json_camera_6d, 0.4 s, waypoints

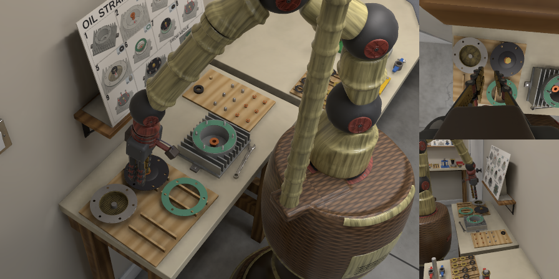R -181 87 1493, -15 57 81, 46 -68 57, 26. Camera 1329, 3 -64 -77
{"arm": {"position": [-0.181, 0.087, 1.493], "rotation": [-0.874, -0.459, 0.161, 0.462, -0.680, 0.570], "gripper": 0.026}}

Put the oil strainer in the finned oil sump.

{"arm": {"position": [-0.255, 0.151, 1.513], "rotation": [-0.797, -0.572, 0.193, 0.573, -0.617, 0.539], "gripper": 0.026}}
